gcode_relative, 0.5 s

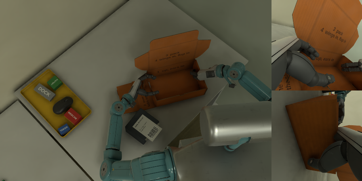R 567 -96 791, 63 17 -75, -15 98 9, 6, tips 17 35 124, 21 56 124, 4 56 123. L 514 138 834, -1 -96 -28, -99 5 -13, 60, tips 26 -11 125, 21 -86 125, 7 -88 125. Base. Camera -79 329 2180, 40 -7 -92, -18 -98 -1

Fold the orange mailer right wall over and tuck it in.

T1 G91 G1 X0.4 Y-0.2 Z-4.3 A-0.3 B-2.5 C-0.4 S0.0
T1 M100 (thumb) -0.1 0.3 0.3
T1 M100 (index) 0.2 0.0 0.6
T1 M100 (middle) -0.2 2.6 2.2
T2 G91 G1 X0.0 Y0.0 Z0.0 A0.0 B0.0 C0.0 S63.6
